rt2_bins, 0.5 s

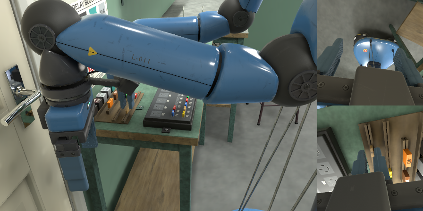R 514 -228 865, 0 0 -100, 97 -26 0, 16. L 558 171 988, 0 0 -100, 0 -100 0, 94. Base. Camera 438 538 1303, -2 -86 -51, -100 5 -4

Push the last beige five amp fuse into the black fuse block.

0 129 127 115 128 128 128 212 128 128 128 128 128 128 0 128 128 128
